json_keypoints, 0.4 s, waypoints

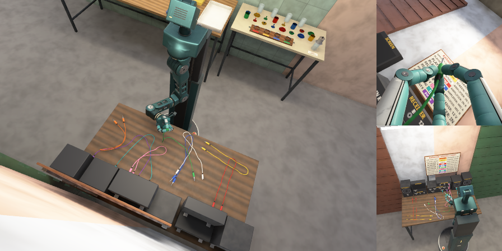R 387 83 320, 60 54 59, 24 -82 51, 8, tips 0 -11 151, 11 7 152, -10 6 151. Base. Camera 870 305 1374, -47 -10 -88, -39 91 11
{"arm": {"points": [315.5, 17.5, 249.7, 384.0, 94.0, 313.2, 390.6, 71.2, 327.5], "thumb": [0.0, -11.2, 150.7], "index": [11.4, 6.6, 151.9], "middle": [-10.4, 6.0, 151.4]}, "base": [0.0, 0.0, 0.000]}

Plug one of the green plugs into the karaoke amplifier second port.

{"arm": {"points": [356.1, 21.5, 232.9, 458.6, 82.8, 253.5, 465.0, 56.1, 273.2], "thumb": [-1.0, 7.8, 139.7], "index": [-18.6, -6.4, 129.9], "middle": [16.7, -8.0, 132.4]}, "base": [0.1, 0.0, 0.000]}
